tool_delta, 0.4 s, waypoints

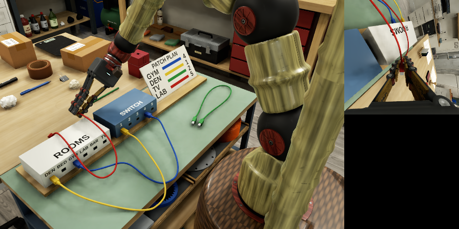R -301 571 780, -54 60 -59, -60 -77 -23, 13. Base. Camera 670, 0 60 80, 100 0 0

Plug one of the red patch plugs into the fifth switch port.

R547455429553513456487 B500500500
